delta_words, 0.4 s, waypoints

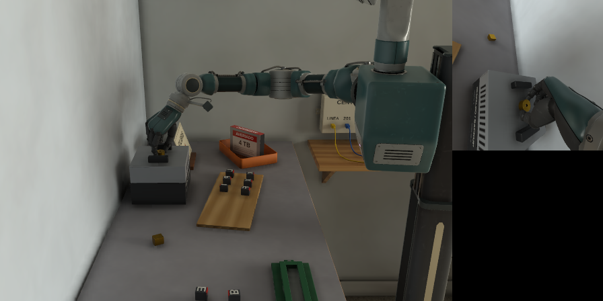R -204 545 1388, -18 97 15, -62 1 -78, 11, tips 15 29 124, 15 66 125, 6 44 69, -10 40 61, -21 40 56. Base. Camera 690, 0 37 93, 100 1 0

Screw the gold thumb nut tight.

R away 2 tipnear 10 cw 46 tipright 5 close 11t501508498i502490498m500500495r500501495l500501497 B500500500
